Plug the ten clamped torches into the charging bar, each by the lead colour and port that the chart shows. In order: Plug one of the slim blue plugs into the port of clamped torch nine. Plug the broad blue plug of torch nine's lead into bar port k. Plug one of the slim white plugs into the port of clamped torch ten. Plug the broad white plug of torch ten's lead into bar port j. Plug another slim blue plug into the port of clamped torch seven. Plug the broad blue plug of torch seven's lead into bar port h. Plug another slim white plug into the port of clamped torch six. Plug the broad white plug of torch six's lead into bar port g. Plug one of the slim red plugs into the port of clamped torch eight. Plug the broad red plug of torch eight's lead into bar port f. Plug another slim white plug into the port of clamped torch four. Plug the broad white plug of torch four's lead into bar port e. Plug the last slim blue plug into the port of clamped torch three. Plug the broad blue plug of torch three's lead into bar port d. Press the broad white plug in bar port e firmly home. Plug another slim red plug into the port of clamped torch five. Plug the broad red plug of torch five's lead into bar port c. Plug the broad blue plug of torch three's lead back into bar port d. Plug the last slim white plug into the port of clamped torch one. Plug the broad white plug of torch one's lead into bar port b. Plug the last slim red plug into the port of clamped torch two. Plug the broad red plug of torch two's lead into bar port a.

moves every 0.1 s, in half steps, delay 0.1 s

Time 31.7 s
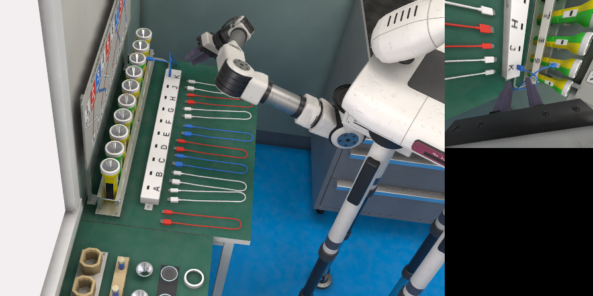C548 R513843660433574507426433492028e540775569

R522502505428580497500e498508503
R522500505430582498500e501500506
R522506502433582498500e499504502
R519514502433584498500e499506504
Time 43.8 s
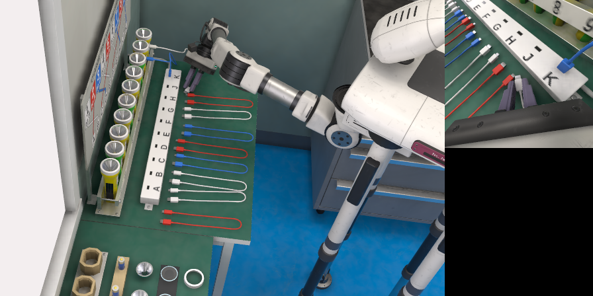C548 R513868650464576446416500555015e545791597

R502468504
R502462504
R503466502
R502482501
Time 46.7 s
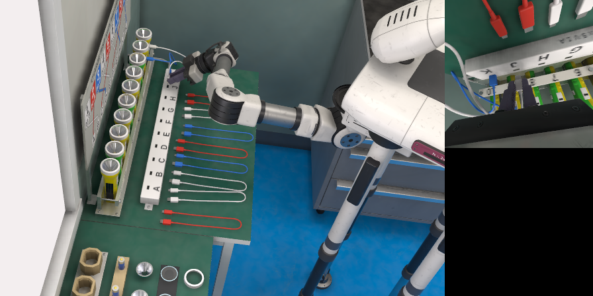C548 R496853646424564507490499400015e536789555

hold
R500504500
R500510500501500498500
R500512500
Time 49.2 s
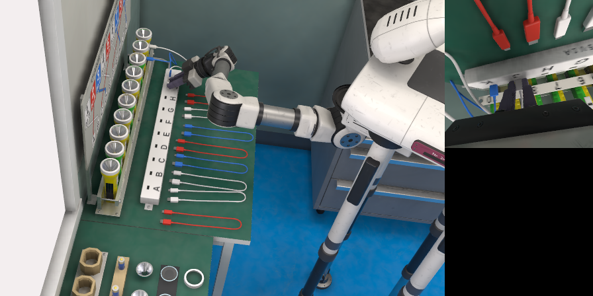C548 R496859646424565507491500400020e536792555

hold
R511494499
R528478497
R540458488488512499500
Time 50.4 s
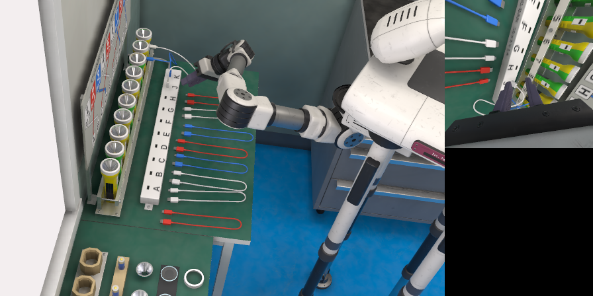C548 R511843628431572506430435470028e542777536

R521502448427578496500e518494448
R521502448428580497500e519498446
R520502449430580496500e520498449
R521508450430580496500e518506451
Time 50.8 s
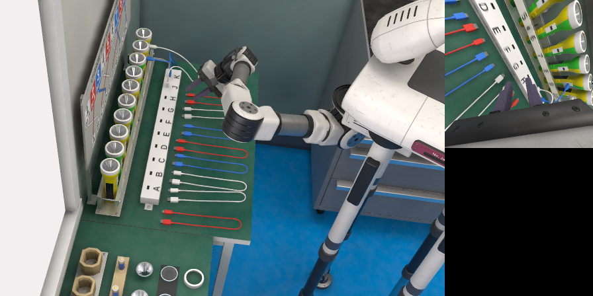C548 R515843618435576506432439539028e545776527

R520516452432582495500e522496459
R515538461435580495500e512510469
R510566475442572495500e497520490
R506576487455556495500e491516508
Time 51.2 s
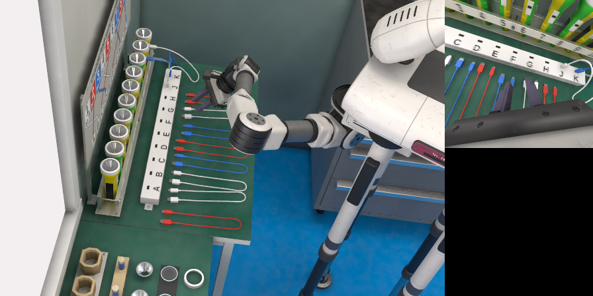C548 R519849607441580504480480596028e549778518

R501562496471538498500
R500540500483522499500
R500518500
R500504500500502500500
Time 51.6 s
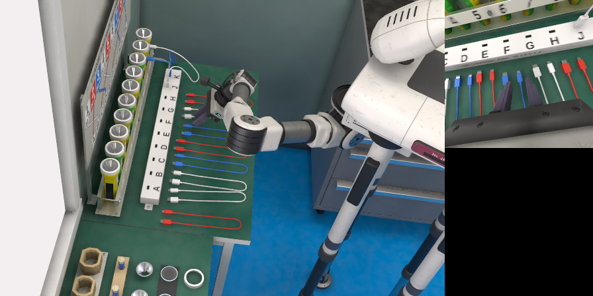C548 R520860606443582503504500600028e547779520

hold
hold
hold
R492510501
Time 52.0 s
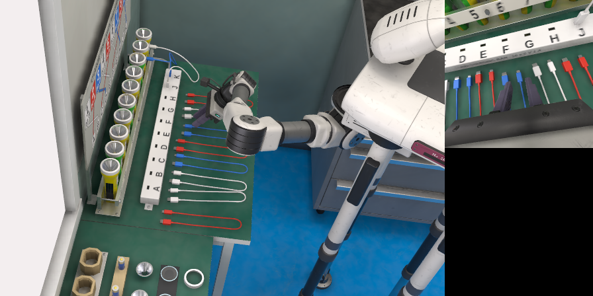C548 R520861606443582503505500600028e547779520

R482520501
R480524502
R483522502500498500500
R489520501
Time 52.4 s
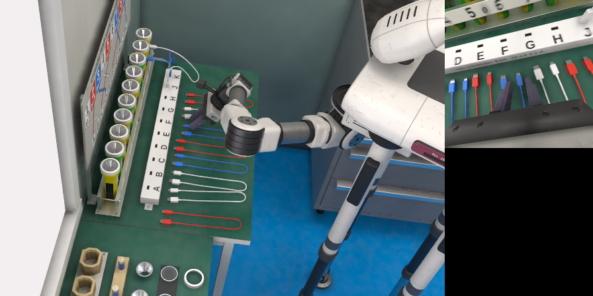C548 R517864606443582503505500600028e546782520

R490516500
R493510499
hold
R500502500
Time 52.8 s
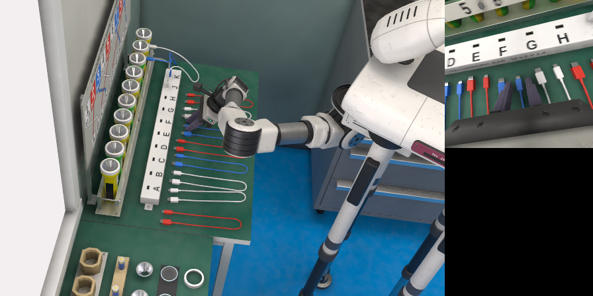C548 R514868607443582503504500600028e545784521

R500502500500500500472
hold
hold
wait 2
R500502500498500499500
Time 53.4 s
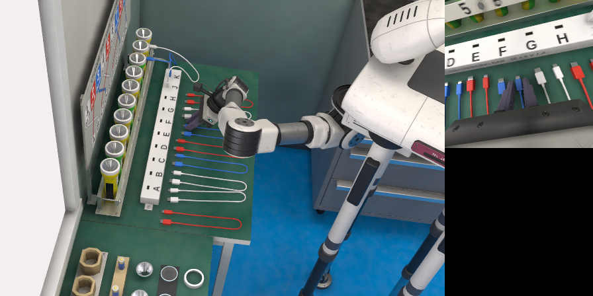C548 R515868607443582503505499600012e545784521

hold
hold
R500500500
R503484500
R503468500
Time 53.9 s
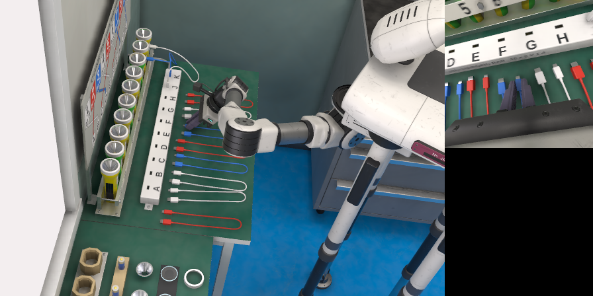C548 R515868607443582503505500600011e545784521

R503462500
R503468500
R503482500
R500494500
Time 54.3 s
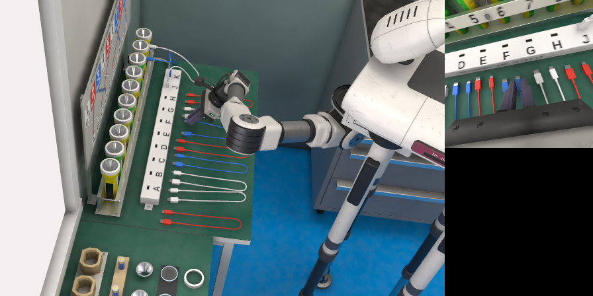C548 R515860607443582503505500600011e547779520

hold
hold
R498478503
R492452507e508482493
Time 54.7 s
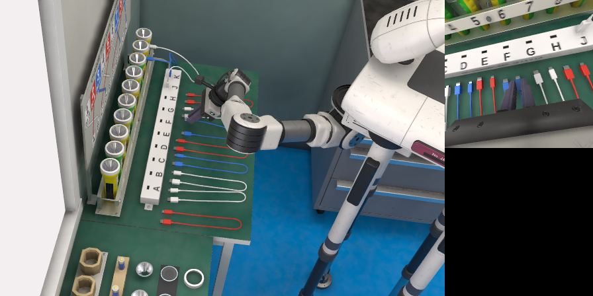C548 R515860607443582503505500600011e547779520

R485428509500502500500e508498483
R474414513e507494488
R456422524500502503500e501484508
R435440538500502503500
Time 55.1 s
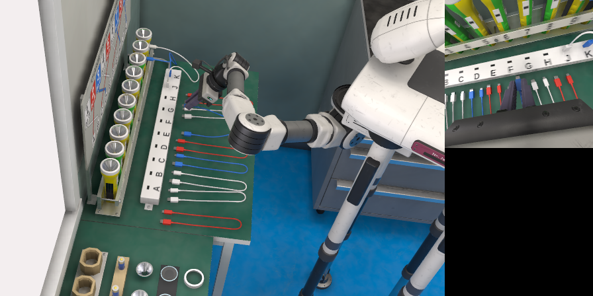C548 R511843609443582503506500600011e549776518

R420468546500504503500
R413488549
R411502542
R417510531502502501500
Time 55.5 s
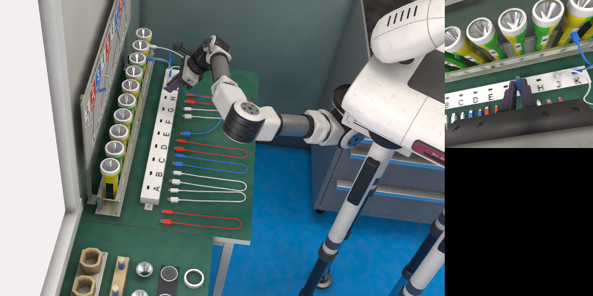C548 R491837620442581504507500600011e544776530

R432516518
R453514508
R476508501
R493504499
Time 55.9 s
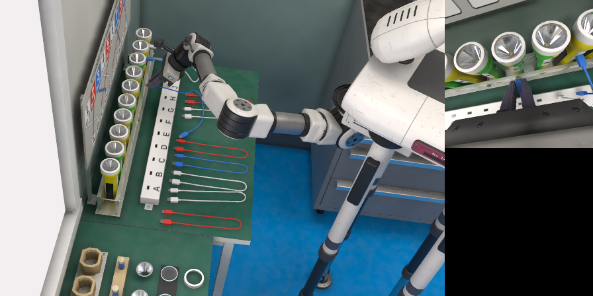C548 R480840623442581505508500600011e542779534

hold
hold
hold
hold
